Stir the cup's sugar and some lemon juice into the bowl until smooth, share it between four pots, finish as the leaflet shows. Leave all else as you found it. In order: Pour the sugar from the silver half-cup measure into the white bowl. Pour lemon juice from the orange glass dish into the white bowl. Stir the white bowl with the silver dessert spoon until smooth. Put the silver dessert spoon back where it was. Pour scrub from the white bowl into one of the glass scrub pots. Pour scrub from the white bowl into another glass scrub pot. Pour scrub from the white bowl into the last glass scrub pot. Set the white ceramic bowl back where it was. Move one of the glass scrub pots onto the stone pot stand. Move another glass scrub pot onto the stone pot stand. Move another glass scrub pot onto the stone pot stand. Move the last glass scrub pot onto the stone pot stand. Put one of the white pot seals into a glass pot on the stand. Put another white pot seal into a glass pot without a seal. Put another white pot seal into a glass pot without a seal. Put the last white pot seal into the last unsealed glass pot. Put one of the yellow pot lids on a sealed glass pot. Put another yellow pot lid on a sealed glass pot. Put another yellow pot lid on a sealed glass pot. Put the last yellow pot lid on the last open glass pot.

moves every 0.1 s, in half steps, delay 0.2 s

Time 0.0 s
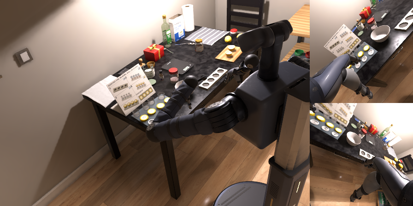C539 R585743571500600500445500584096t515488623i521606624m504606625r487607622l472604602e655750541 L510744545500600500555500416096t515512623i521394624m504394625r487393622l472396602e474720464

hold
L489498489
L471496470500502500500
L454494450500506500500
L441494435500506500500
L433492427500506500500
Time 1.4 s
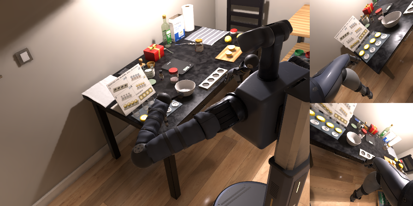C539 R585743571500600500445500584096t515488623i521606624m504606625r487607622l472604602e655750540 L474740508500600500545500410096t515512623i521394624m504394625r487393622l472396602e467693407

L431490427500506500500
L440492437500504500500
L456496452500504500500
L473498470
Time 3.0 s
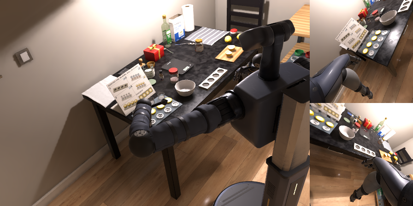C539 R600742571500600500456500590096t515488623i521606624m504606625r487607622l472604602e663750534 L462738506500600500528500404096t515512623i521394624m504394625r487393622l472396602e470671402

B500500426
B500500423
R502500499 B500500422
B500500423
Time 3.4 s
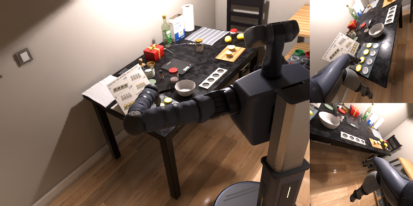C539 R628742568500600500479500598096t515488623i521606624m504606625r487607622l472604602e682750515 L478738538500600500504500400096t515512623i521394624m504394625r487393622l472396602e461671438

B500500426
B500500430
B500500436
B500500444
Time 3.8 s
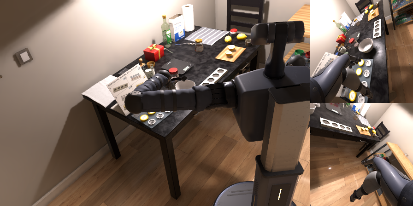C539 R650742560500600500498500600096t515488623i521606624m504606625r487607622l472604602e692750499 L498738560500600500484500401096t515512623i521394624m504394625r487393622l472396602e460671462

R498500501 B500500454
B500500464
L498500499 B500500475
B500500486
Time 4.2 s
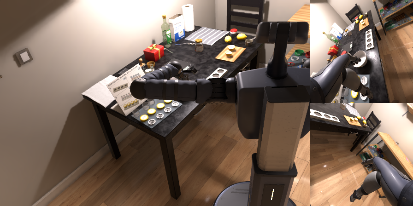C539 R668743549500600500516500599096t515488623i521606624m504606625r487607622l472604602e699750480 L517738576500600500468500405096t515512623i521394624m504394625r487393622l472396602e465671489

R498500501 L497500497 B502500496
B507500501
B515500501
B524500501
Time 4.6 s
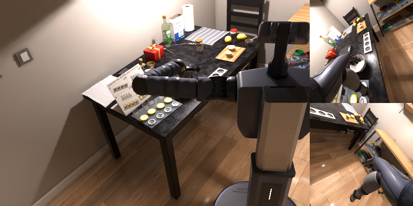C539 R670743548500600500518500598096t515488623i521606624m504606625r487607622l472604602e699750478 L520738578500600500465500406096t515512623i521394624m504394625r487393622l472396602e466671492

R502502506 B532500501
B540500500
B546500500
B552500500
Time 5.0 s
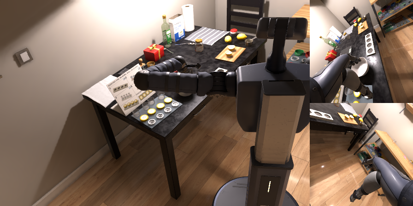C539 R672742560500600500518500598096t515488623i521606624m504606625r487607622l472604602e701750488 L522738589500600500466500406096t515512623i521394624m504394625r487393622l472396602e467670501

B557500500
B562500500
B566500501
B569500501
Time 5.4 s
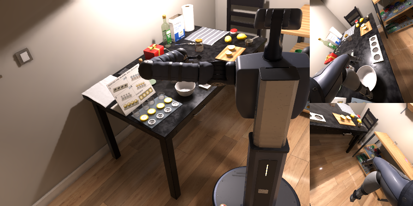C539 R676742583500600500518500598096t515488623i521606624m504606625r487607622l472604602e705750510 L526738612500600500466500406096t515512623i521394624m504394625r487393622l472396602e471670523

B570500500
B571500500
L500500500 B571500500
B570500500
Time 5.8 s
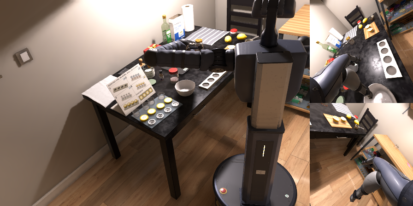C539 R681743612500600500518500598096t515488623i521606624m504606625r487607622l472604602e710750539 L531738642500600500466500406096t515512623i521394624m504394625r487393622l472396602e476671552

B567500500
B564500500
B560500500
B555500500
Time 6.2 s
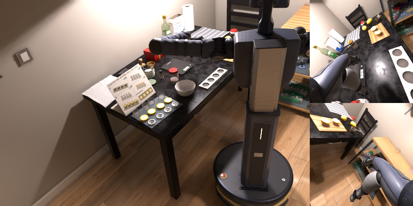C539 R687743646500600500518500598096t515488623i521606624m504606625r487607622l472604602e717750575 L537738675500600500466500406096t515512623i521394624m504394625r487393622l472396602e483671589

B549500501
B543500501
B535500500
B528500500
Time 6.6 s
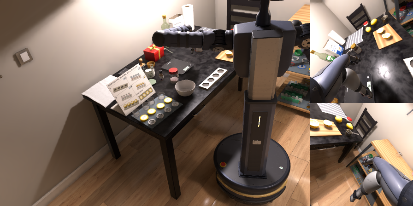C539 R691743667500600500518500598096t515488623i521606624m504606625r487607622l472604602e720750597 L541738696500600500466500406096t515512623i521394624m504394625r487393622l472396602e487671610

B520500500
B512500500
B504500501
B500500506
